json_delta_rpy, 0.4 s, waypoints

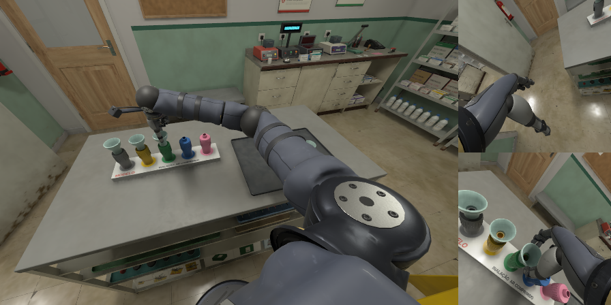R 692 -176 170, 0 0 -100, 96 -27 0, 55, tips 15 11 125, 24 81 126, 6 81 126, -10 41 64, -21 39 58. L 350 505 295, 0 0 -100, -100 0 0, 96, tips 15 12 123, 21 -106 124, 4 -106 125, -13 -107 122, -28 -104 102. Base. Head -41 45. Camera 113 -53 580, 54 -46 -70, -65 -76 0

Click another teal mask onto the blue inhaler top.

{"right": {"position": {"x": -3.6, "y": -4.7, "z": 11.1}, "rotation": {"roll": 0.0, "pitch": 0.0, "yaw": -0.2}, "grip": 0.88, "thumb": {"thumb_x": 0.0, "thumb_y": -13.8, "thumb_z": -0.5}, "index": {"index_x": 0.0, "index_y": 15.4, "index_z": -0.5}, "middle": {"middle_x": 0.0, "middle_y": 15.9, "middle_z": -0.5}, "ring": {"ring_x": 0.0, "ring_y": 0.0, "ring_z": 1.5}, "little": {"little_x": -0.1, "little_y": 0.0, "little_z": 1.4}}, "left": {"position": {"x": -0.5, "y": 0.3, "z": 0.0}}}
